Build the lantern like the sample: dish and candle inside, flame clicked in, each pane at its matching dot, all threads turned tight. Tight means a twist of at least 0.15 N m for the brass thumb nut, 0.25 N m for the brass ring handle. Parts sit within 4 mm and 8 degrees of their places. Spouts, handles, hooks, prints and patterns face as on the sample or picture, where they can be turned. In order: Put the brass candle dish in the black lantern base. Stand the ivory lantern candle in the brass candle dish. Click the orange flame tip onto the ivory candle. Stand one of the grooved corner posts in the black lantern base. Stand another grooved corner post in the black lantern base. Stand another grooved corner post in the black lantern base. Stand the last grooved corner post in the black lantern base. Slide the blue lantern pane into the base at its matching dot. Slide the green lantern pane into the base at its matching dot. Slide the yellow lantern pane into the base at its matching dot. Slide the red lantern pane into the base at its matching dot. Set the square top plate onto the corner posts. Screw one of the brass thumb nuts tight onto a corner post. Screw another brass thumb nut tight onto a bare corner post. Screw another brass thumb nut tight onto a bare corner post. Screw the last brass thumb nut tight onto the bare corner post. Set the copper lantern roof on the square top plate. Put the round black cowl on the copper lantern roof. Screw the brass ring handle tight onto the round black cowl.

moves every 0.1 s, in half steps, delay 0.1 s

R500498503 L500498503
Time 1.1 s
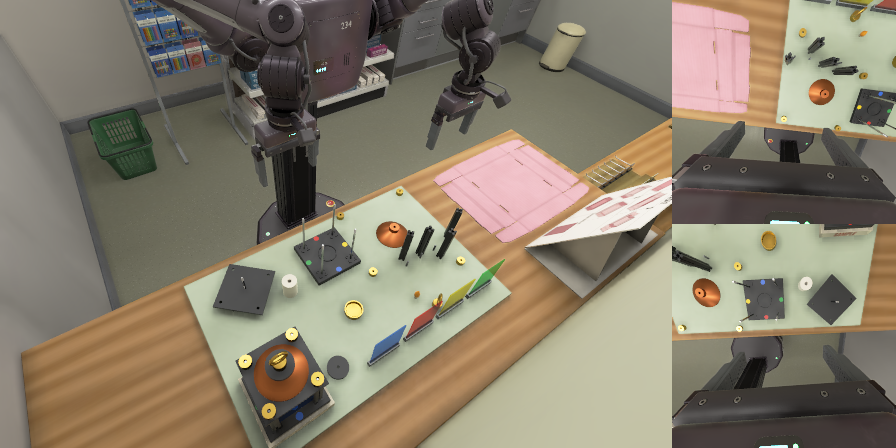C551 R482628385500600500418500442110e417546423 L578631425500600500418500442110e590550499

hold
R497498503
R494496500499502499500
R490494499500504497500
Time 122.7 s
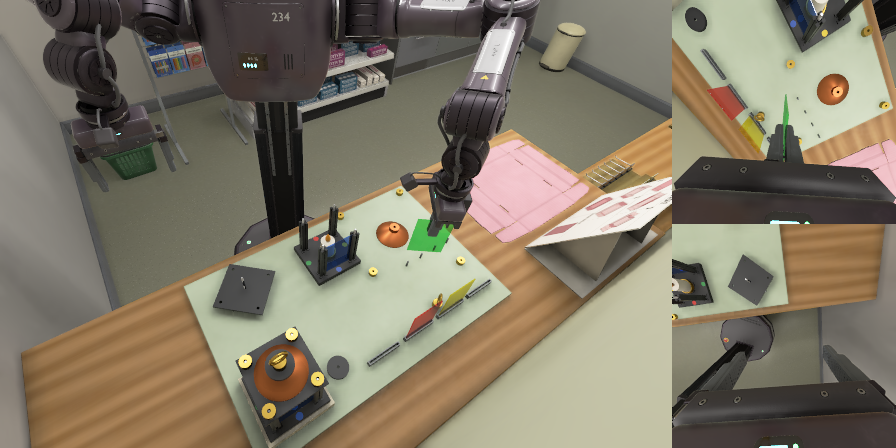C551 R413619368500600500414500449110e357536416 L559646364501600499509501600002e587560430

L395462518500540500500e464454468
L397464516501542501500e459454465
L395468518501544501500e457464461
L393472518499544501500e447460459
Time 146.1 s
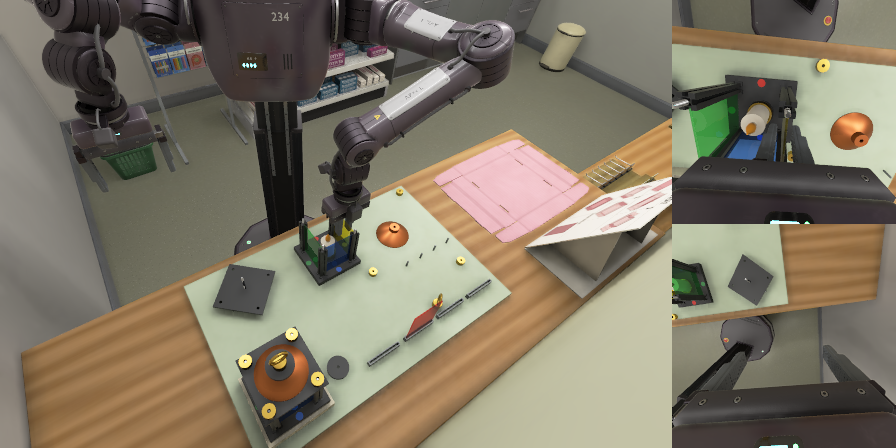C551 R413619368500600500414500449110e357536416 L515677386500600500584500555020e574570410

hold
hold
L501480501
L501456499
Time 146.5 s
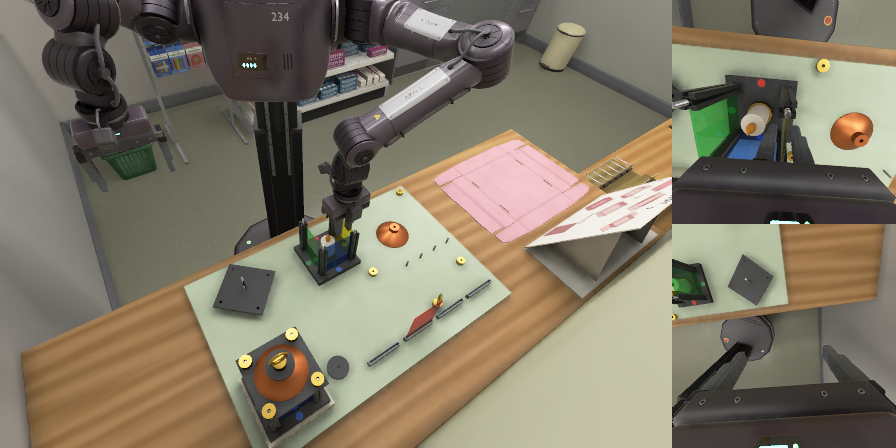C551 R413619368500600500414500449110e357536416 L515677386500600500584500555020e574570410

L507428493500494500500
L517414483500484500510e517458525
L538434456500462500500e514468523
L559464429500442500500e509488514
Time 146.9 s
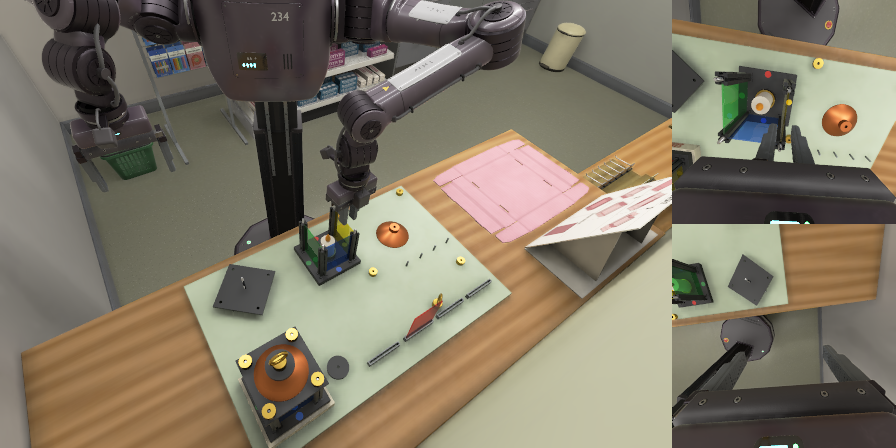C551 R413619368500600500414500449110e357536416 L518661382500600499578501563020e577563415

L572488413501434501500e503504503
L573498409500430500500e494508492
L574502410500430500500
L572502413500430500500
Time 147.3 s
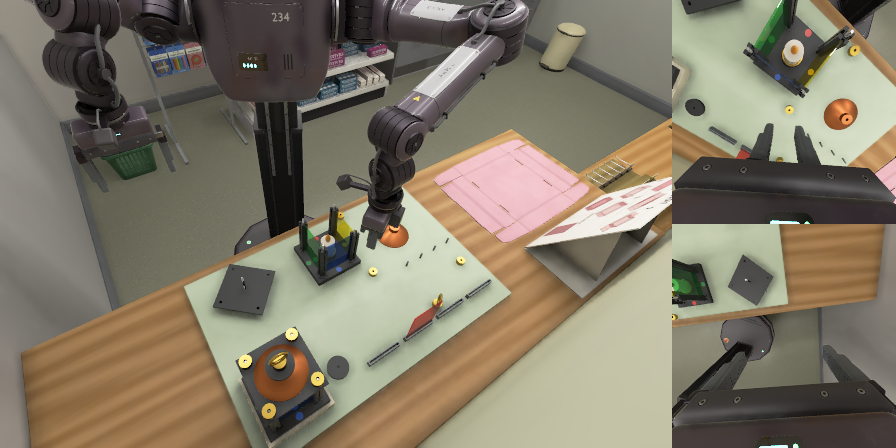C551 R413619368500600500414500449110e357536416 L534659362500600500536500593030e578562416

L572502413499430499500
L573500412499430499500
L573502412499430499500
L570506415499432499500
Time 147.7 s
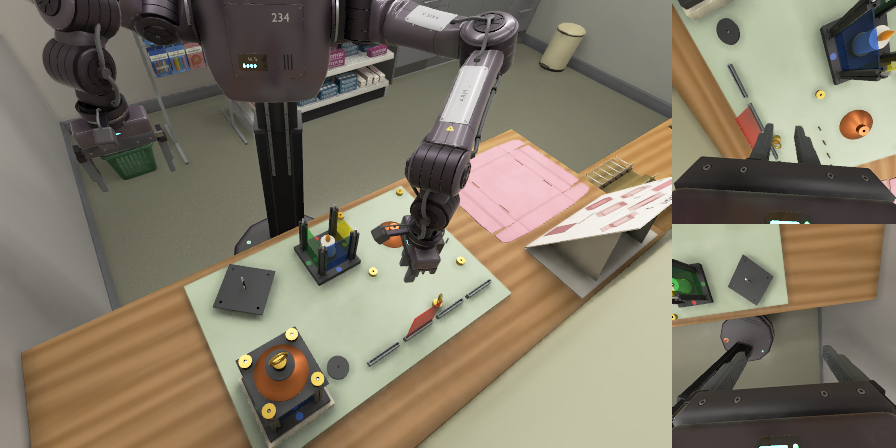C551 R413619368500600500414500449110e357536416 L550659342499600500482500598030e573566410

L555520430499444499500
L536532452499462499500
L520532477499480499500
L507524496
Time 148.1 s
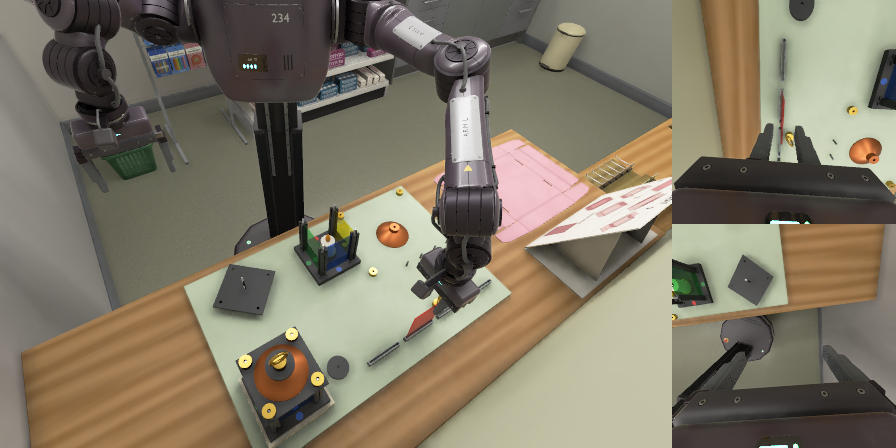C551 R413619368500600500414500449110e357536416 L561665328500600500447500585030e561573400

L501512504
hold
hold
hold
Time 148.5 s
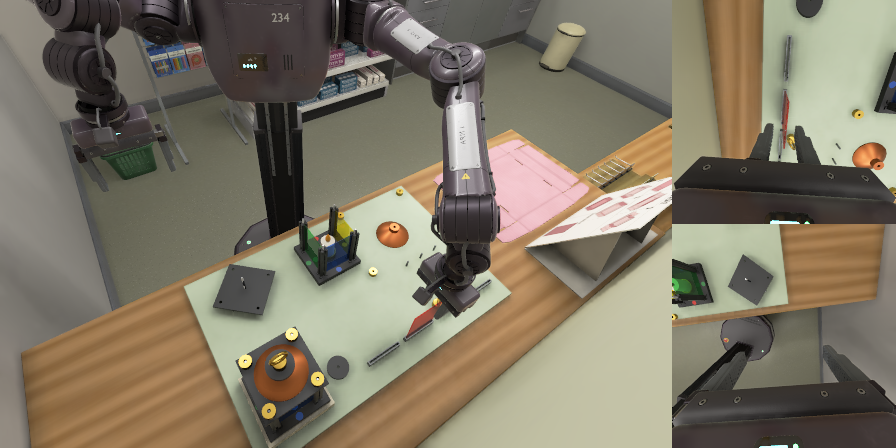C551 R413619368500600500414500449110e357536416 L561667327500600500446500584030e560575399

hold
hold
L497498506
hold
hold
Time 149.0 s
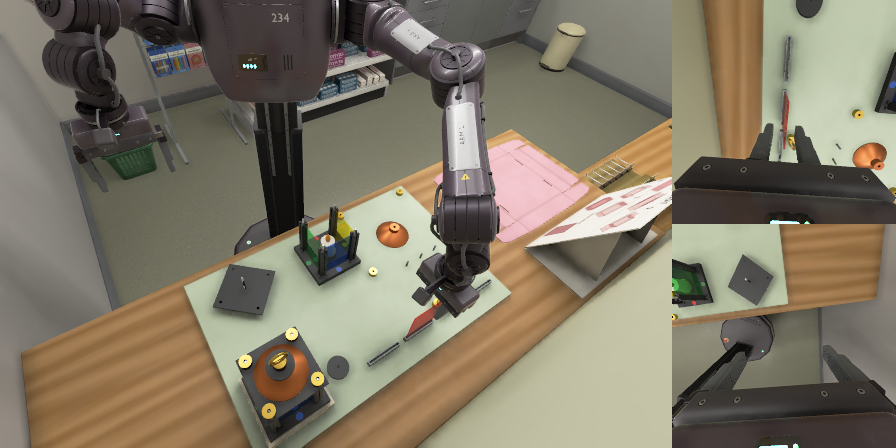C551 R413619368500600500414500449110e357536416 L561667327500600500446500584030e560575399

hold
L500516506
L500536506500498500500
L501550504
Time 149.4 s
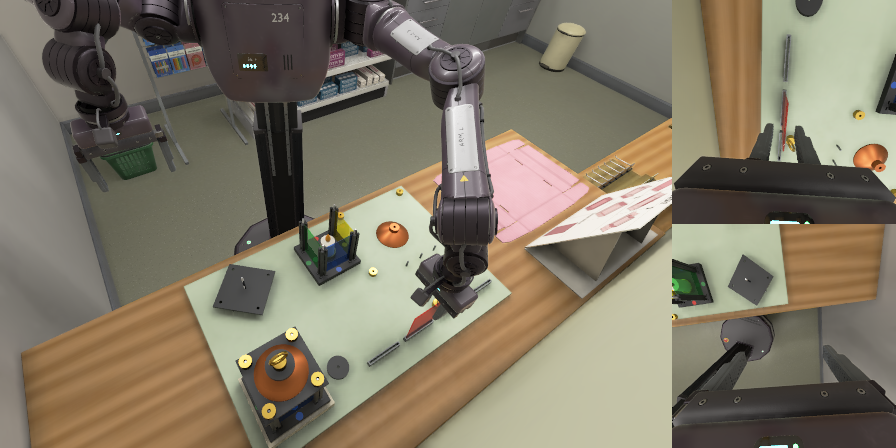C551 R413619368500600500414500449110e357536416 L561670328500600500446500584030e560576399

L500552503
L499540504
L499524504
L499508504
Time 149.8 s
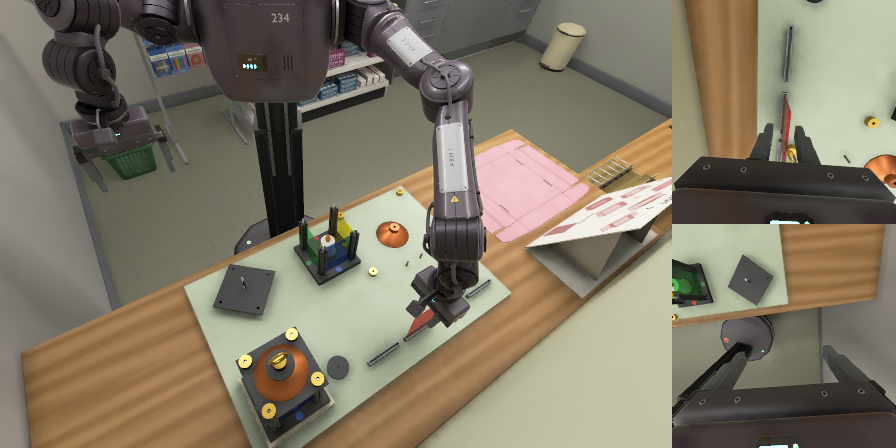C551 R413619368500600500414500449110e357536416 L561680328500600500445500584030e557583398

hold
hold
L500498506500500500470
hold
hold
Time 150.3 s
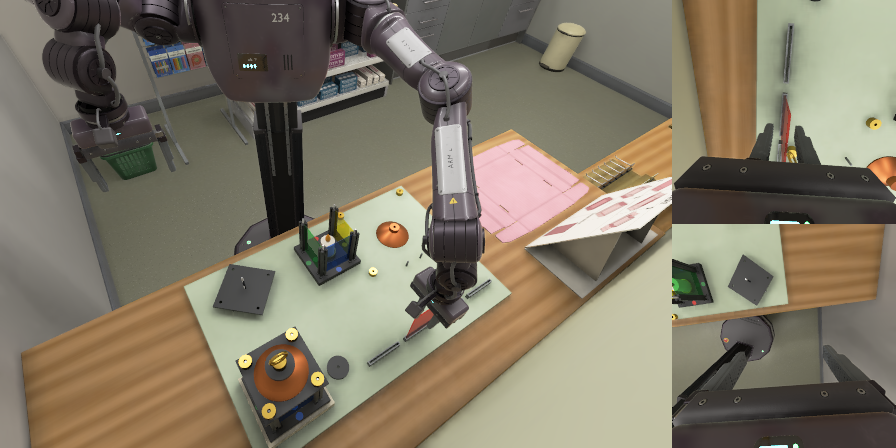C551 R413619368500600500414500449110e357536416 L561681328500600500446500584030e557584398

hold
L499498504
hold
hold
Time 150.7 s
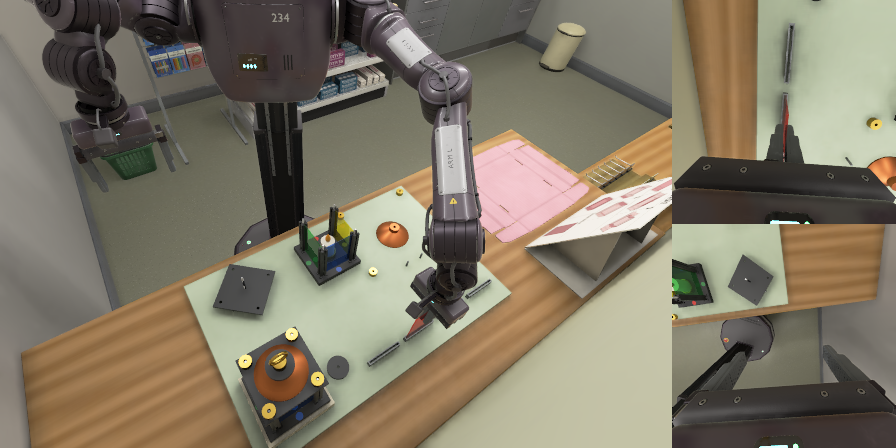C551 R413619368500600500414500449110e357536416 L561681327500600500445501584002e557584398

hold
L497478506e494486497
L496456507e503472500
L487432518e521458513
L473418533
